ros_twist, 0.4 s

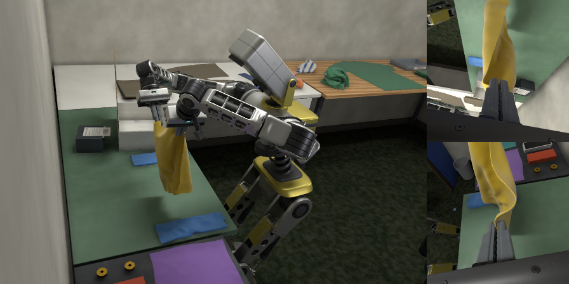R 467 -70 291, -7 73 -68, 100 8 -1, 2. L 455 118 354, -4 -54 -84, 100 -8 0, 2. Base. Camera 790 1038 895, -38 -78 -50, -92 38 11

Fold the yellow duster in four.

right_twist: {linear: {x: 0.031, y: -0.106, z: 0.002}, angular: {x: -0.58, y: -0.05, z: -0.16}}
right_gripper: {position: 0.003}
left_twist: {linear: {x: 0.054, y: -0.041, z: -0.111}, angular: {x: 0.16, y: -0.02, z: 0.13}}
left_gripper: {position: 0.003}
cmd_vel: {linear: {x: 0.000, y: 0.000}, angular: {z: 0.000}}
